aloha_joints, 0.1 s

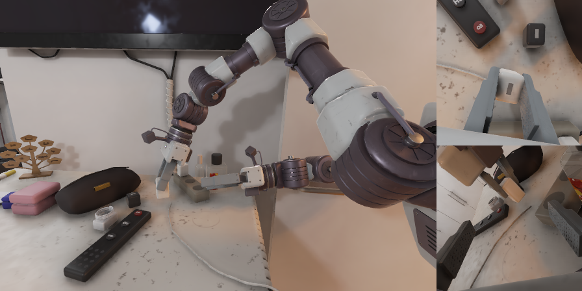R joints 69 -22 -92 82 -9 -13 -79, 308 473 73, -7 98 -16, 87 -1 -49, 103. L joints 134 10 116 112 18 23 71, 306 607 56, -17 35 -92, 90 43 0, 27. Torso joints 767. Camera -218 417 320, 96 6 -26, 7 -100 2
[2.330, 0.167, 2.022, 1.954, 0.316, 0.398, 1.245, 0.26, 1.207, -0.381, -1.599, 1.429, -0.149, -0.224, -1.384, 0.99, 0.767]

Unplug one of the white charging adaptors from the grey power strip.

[2.302, 0.213, 2.017, 1.942, 0.324, 0.347, 1.205, 0.00, 1.207, -0.381, -1.597, 1.424, -0.176, -0.224, -1.357, 1.00, 0.766]
